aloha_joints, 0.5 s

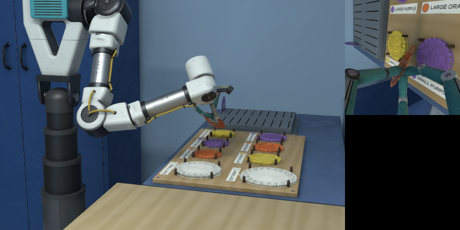R joints -31 -2 89 118 -98 93 -42, 155 -527 903, 76 1 -65, -60 39 -70, 0, tips 0 -7 199, 4 4 199, -5 4 198. Torso joints 386. Base. Camera -1578 -878 1300, 94 27 -22, 28 -96 0
[-0.534, -0.036, 1.549, 2.058, -1.717, 1.623, -0.726, 0.00, 0.000, -0.007, 0.199, 0.004, 0.004, 0.199, -0.005, 0.004, 0.198, 0.386, 0.000, 0.000, 0.000]

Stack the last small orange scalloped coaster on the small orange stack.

[-0.678, -0.124, 1.693, 1.840, -1.568, 1.689, -1.399, 0.06, 0.000, 0.006, 0.193, -0.012, -0.006, 0.191, 0.010, -0.006, 0.191, 0.386, 0.000, 0.000, 0.000]
